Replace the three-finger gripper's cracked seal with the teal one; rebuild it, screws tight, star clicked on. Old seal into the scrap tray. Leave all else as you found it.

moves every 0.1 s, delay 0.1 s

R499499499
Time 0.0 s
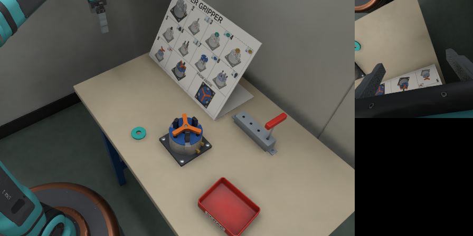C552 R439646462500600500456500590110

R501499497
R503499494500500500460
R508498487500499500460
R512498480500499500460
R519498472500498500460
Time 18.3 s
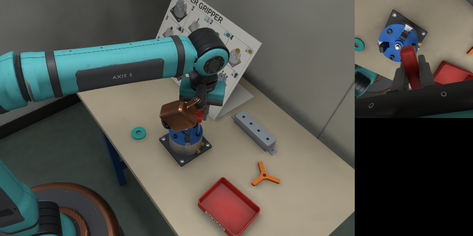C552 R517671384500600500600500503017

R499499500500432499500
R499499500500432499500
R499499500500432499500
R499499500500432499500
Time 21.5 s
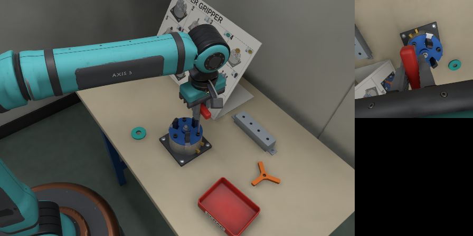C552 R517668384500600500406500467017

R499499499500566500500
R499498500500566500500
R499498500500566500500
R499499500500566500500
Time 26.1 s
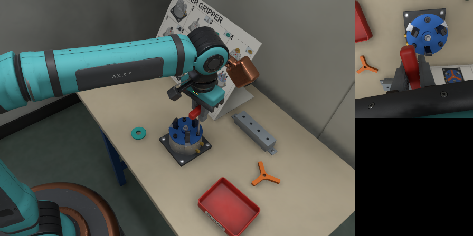C552 R517670384500600499416500554017

R499499500501432500500
R499499500501432500500
R499499500500432501500
R499499500500432500500
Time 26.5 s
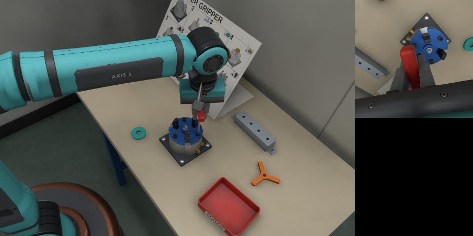C552 R517670384501600500403501475017

R499499500500432500500
R499499500500433500500
R499499500500433501500
R499499500500432501500
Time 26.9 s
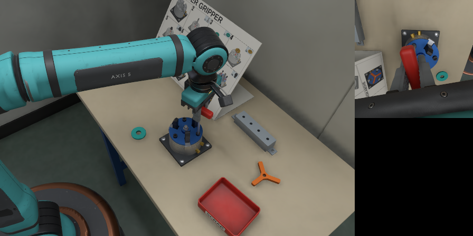C552 R517670384501600500453501412017

R499499500500433500500
R499496500500453500500
R499494500500480500500
R499492500500515500500
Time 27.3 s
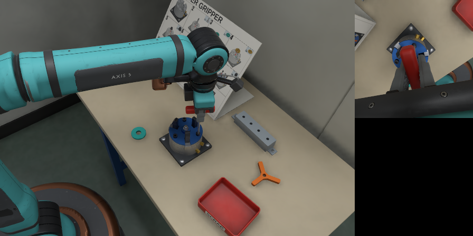C552 R517670384500600500512500401017

R499493500500541500500
R498496500500558500500
R499498500500564500500
R499499500501565500500
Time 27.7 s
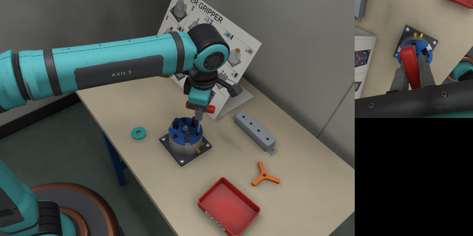C552 R517668384500600500455500411017

R499499499501565500500
R499499499501566500500
R499499499500566500500
R499499500500566500500
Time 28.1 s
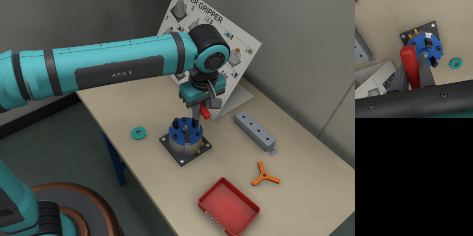C552 R517668384500600500404500471017

R499499500500566500500
R499498500500566499500
R499498500500566499500
R499498500500565500500
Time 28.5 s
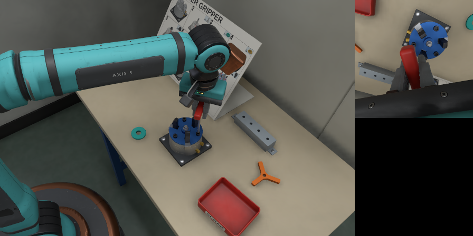C552 R517668384500600500413500549017

R499499500500565500500
R499499499500566500500
R499499499500566500500
R499498499500566500500
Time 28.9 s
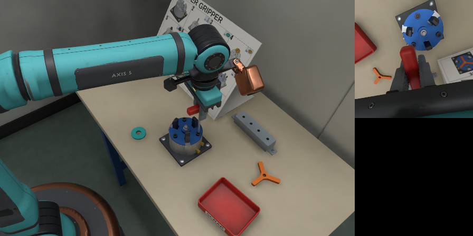C552 R517668384500600501475499597017

R499499500500566501500
R499499500499566501500
R499499500499566501500
R499499500499565500500
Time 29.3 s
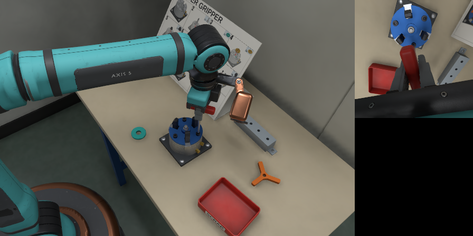C552 R517668384500600500552500585017

R499499500500565500500
R499499500500566500500
R499498500501566501500
R499498500501566501500
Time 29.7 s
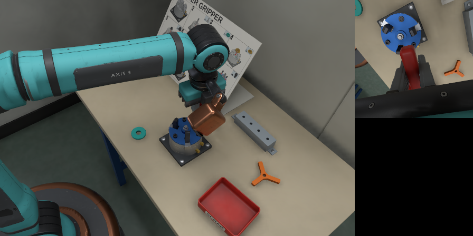C552 R517668384501600500598499522017

R499498500500566501500
R499499499500556501500
R499499500500535500500
hold
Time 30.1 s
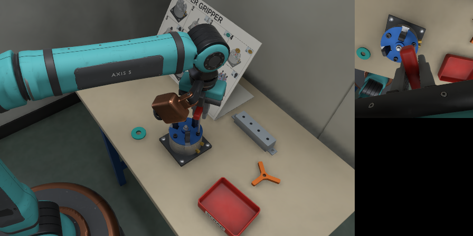C552 R517668384500600500589500455017

hold
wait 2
R499500499
R498501499
R498503499
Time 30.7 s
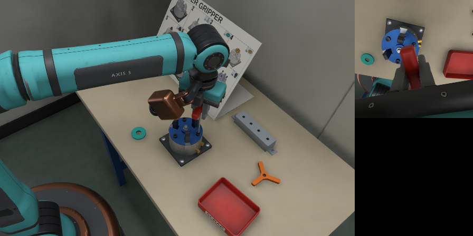C552 R517669384500600500588500453017

R499504500500499500500
R499504500500493500500
R499502500500483501500
R499500500500465500500
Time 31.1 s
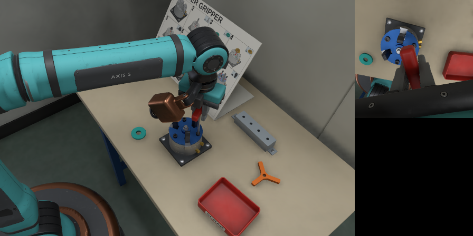C552 R517670384500600501592500460017

R499499500500448500500
R499499500499437500500
R499499500499433500500
R499499500500432500500
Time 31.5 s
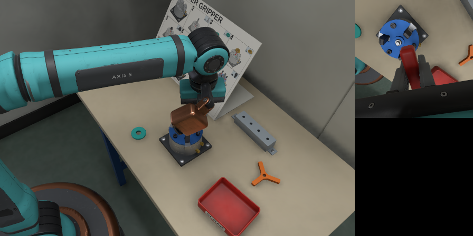C552 R517670384500600500596500527017

R499499499500432500500
R499499499500432499500
R498499500500432499500
R498499500500432499500
